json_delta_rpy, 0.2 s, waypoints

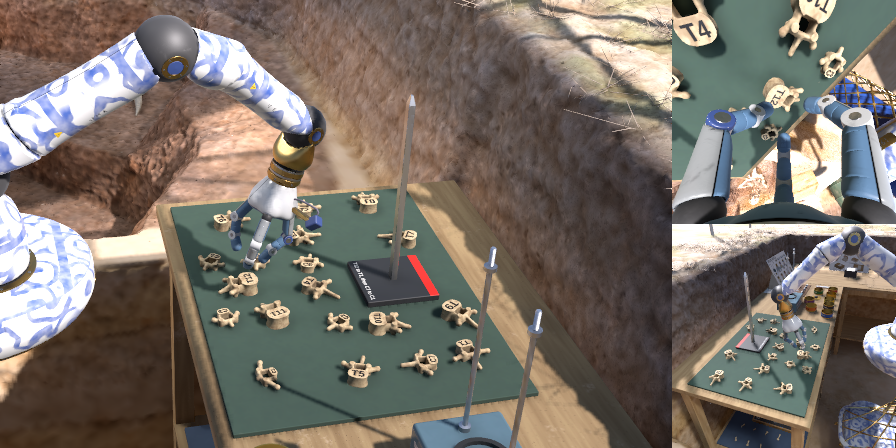R 508 64 84, -35 -3 -94, -94 -6 35, 44, tips 0 -23 147, 30 17 147, -30 17 147. Base. Camera 80 -1462 1110, 30 80 -52, 95 -32 6

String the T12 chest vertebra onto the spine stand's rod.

{"arm": {"position": {"x": 0.5, "y": -0.9, "z": -8.3}, "rotation": {"roll": 0.1, "pitch": -0.5, "yaw": -0.1}, "thumb": {"thumb_x": 0.0, "thumb_y": 0.2, "thumb_z": 0.4}, "index": {"index_x": 0.4, "index_y": -0.1, "index_z": -0.4}, "middle": {"middle_x": -0.4, "middle_y": -0.2, "middle_z": -0.4}}}
